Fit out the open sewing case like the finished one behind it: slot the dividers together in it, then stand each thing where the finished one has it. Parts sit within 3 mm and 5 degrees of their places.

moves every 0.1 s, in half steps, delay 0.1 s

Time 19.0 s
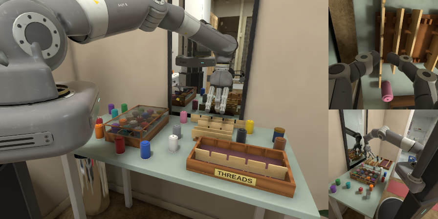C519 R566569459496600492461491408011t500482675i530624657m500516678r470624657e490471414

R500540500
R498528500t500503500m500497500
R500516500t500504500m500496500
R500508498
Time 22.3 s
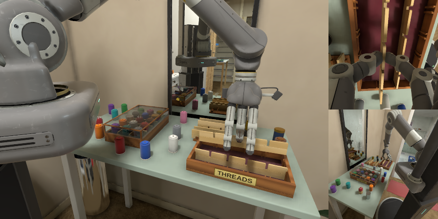C519 R564566385499599489459489409000t500489674i530595676m500510677r470594676e487437397

hold
R500508502498502500500
R500514502
R501516502
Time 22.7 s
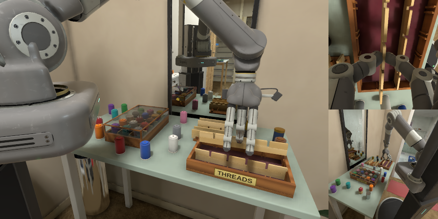C519 R564568385499599488458488410000t500489674i530595676m500510677r470594676e487438398

R500514500
R496510499
R496508501
R498510501501500504500
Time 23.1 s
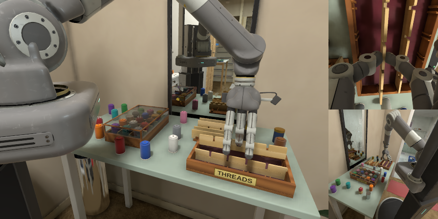C519 R564570385499599488458488410000t500489674i530595676m500510677r470594676e488439399

R500514500502500507500
R500522498
R500530500
R498532500
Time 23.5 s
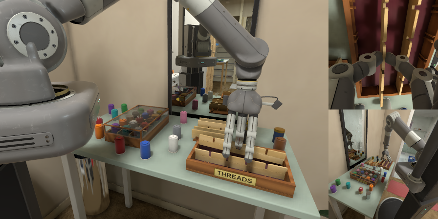C519 R564574385496599489459488410000t500489674i530595676m500510677r470594676e492442398

R498532500
R498526500
R498520500
R500512500
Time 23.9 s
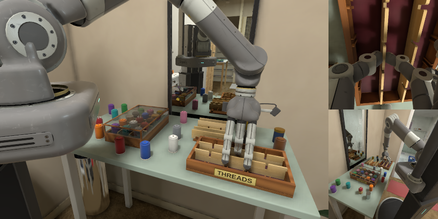C519 R564578385496599489459488410000t500489674i530595676m500510677r470594676e493444399

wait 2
R498506500t500510496m500482492
R498504500t500499500m500499500
R500504500t500499500m500501500
Rt500497500m500502500
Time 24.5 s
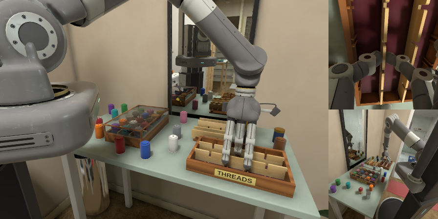C519 R564578385496599489459488410002t500487675i530595676m500512678r470594676e493444399

Rm500502500
Rt500498500
R498494500
R500472500
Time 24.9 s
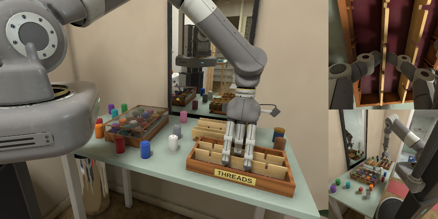C519 R564578385496599489459488410005t500485675i530595676m500514678r470594676e493444399

R500446502i500502499m500501500r500502499
R496426509t500499500i500511494r500511494
R490422522t500498501i500517491m500502500r500517491
R477448550500498502500i500517490r500517490
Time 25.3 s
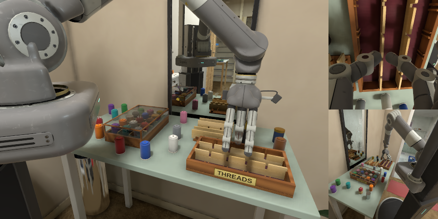C519 R563564387496599489459489410007t500484675i530604672m500514678r470603672e486436397

R467482574t500498501i500515489r500516490
R464502586500498500500i500512490r500514490
R462508587i500513490r500511492
R463510582502498500500t500499500r500507494
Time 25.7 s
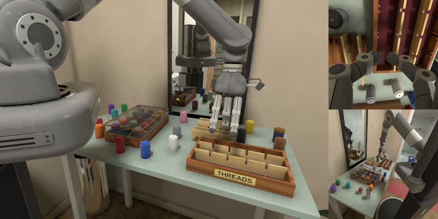C519 R555562405496599489460488409009t500483676i530618663m500516678r470621660e478436403

R467510576
R475506558i500503497
R483504537r500503497
R491502518
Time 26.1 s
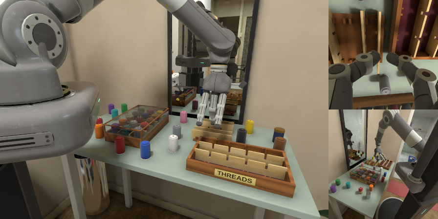C519 R549564418496599489460489409010t500482676i530624657m500516678r470621660e473438407

hold
hold
hold
Rr500504496
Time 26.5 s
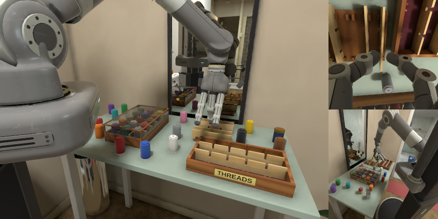C519 R549564419496599490461489409010t500482676i530624657m500516678r470622660e473439407

R500502498
R499518496
R498536493r500503497
R498548493
R499552496
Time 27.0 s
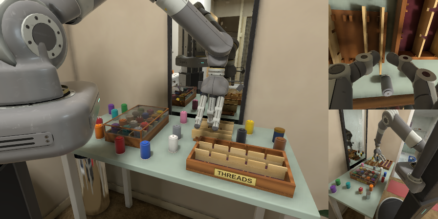C519 R549569418496599490461489409010t500482676i530624657m500516678r470621660e475442409

R499544498
R500530498t500504500m500497500
R500516500m500496500
Rt500504500
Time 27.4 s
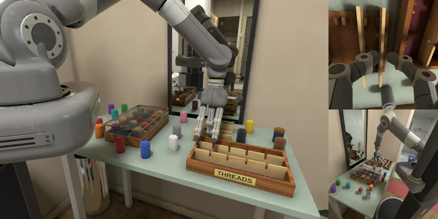C519 R549578417496599490461489409008t500483676i530624657m500515678r470621660e477446410

R500502500t500504500m500496500
Rt500504500m500496500
Rt500503499i500500501m500495498
Rt500511495i500495504m500482491r500501499
R500496500t500519490i500493506m500470483r500497503
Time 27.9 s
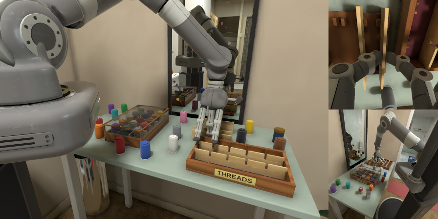C519 R549578417496599490461489409001t500487676i530625657m500511678r470621660e477446410

R500478500t500522489i500493506m500467481r500493505
R500452498t500522489i500492506r500492506
R501426496t500521489i500492506r500492506
R504410493500498500500i500492506r500492505
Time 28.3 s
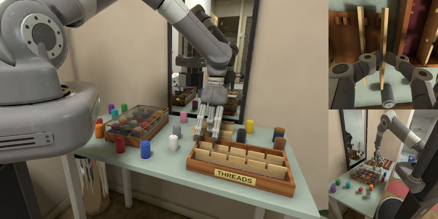C519 R549568417496599490461489409000t500488675i530614665m500510677r470613667e474440408

R510426484500490500500i500492505r500492505
R517454473500480502500i500492505r500496503
R520478470500472502500i500492505r500494503
R519490472500466500500i500492505r500496502
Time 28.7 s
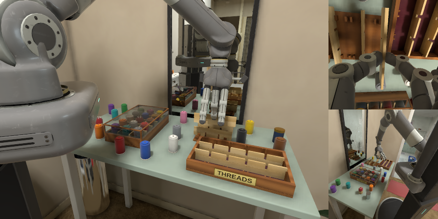C519 R551557413497599490471489405000t500488675i530606670m500510677r470607671e474432402

R520496468498464500500i500492504r500501499
R523498465498464500500
R526500461500464500500
R526498461500464500500i500496501
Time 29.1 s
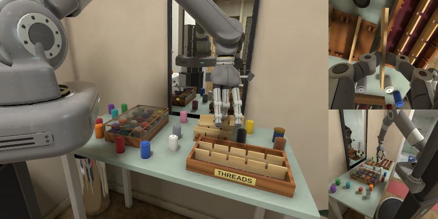C519 R556556406500599489498489401000t500488675i530597675m500510677r470602674e478430397

R524498463500464500500
R524498463500466500500
R524498461500466500500
R526498461500464500500
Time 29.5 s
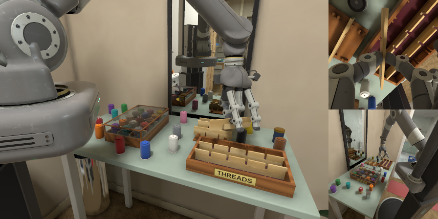C519 R562556397503599489525489404000t500488675i530594676m500510677r470603673e483427391

R524498461500464500500
R524498461500464500500
R524498461500466500500
R524498461500466500500
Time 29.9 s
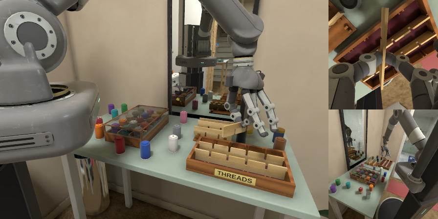C519 R567556389506599490551489415000t500488675i530594676m500510677r470603673e488425384

R526498461500464500500
R526498463500464500500
R524498463500464500500
R521500464500466500500
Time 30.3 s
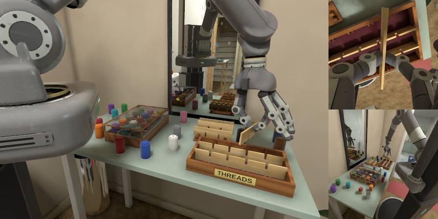C519 R574555379508599492575489434000t500488675i530594676m500510677r470603673e493423376

R517502471500466498500
R516504477500466498500
R517518473500472498500
R518532469500482498500
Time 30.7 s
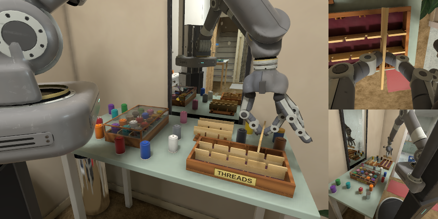C519 R577556374510599495587488453000t500488675i530594676m500510677r470603673e497423370

R514538477499492498500
R507534489
R500522498
R500510498500500498500
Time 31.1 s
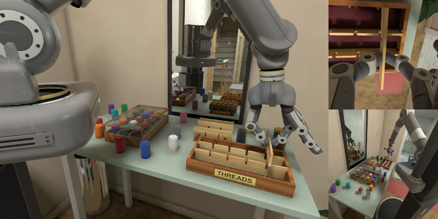C519 R579564370512599495590487458000t500488675i530594676m500510677r470603673e501426369

R500504498
hold
hold
hold
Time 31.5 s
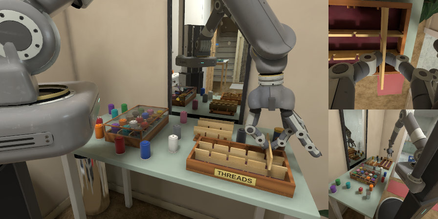C519 R580565370512599495590487458000t500488675i530594676m500510677r470603673e501427369

R499506498
R498514500498500500500
R498516500
R498514500
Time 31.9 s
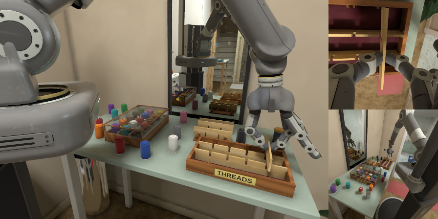C519 R579567370513599494590486459000t500488675i530594676m500510677r470603673e502428370

R499516498
R500520500
R500526500500500498500
R500534500499500496500
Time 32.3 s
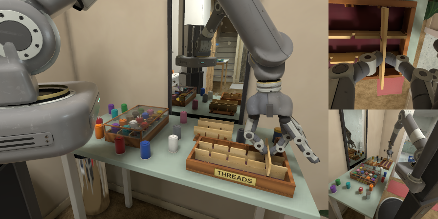C519 R579571370513599494590485459000t500489675i530594676m500510677r470603673e504430371

R498540500496500493500
R496540501494498490500
R498536501495500488500
R499528498496500491500
